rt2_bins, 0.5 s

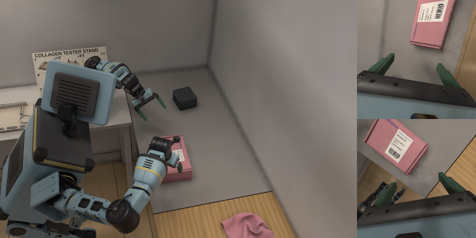R 542 -180 200, 24 25 -94, 74 -68 1, 110. L 551 169 204, 53 -32 -78, -82 3 -57, 110. Base. Camera 272 -1158 1464, 21 69 -69, 97 -25 5

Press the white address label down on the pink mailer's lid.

1 128 128 128 128 128 128 1 128 128 128 128 128 128 0 128 128 128
